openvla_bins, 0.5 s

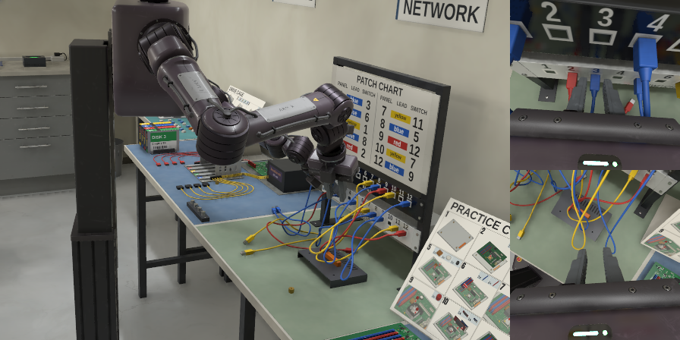R 202 61 1504, 17 75 64, 87 19 -45, 23. L 257 68 1881, 60 61 51, 42 31 -85, 23. Base. Camera 805, 4 -95 -31

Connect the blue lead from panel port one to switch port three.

115 128 131 120 113 127 53 118 122 121 128 128 128 53 128 128 128
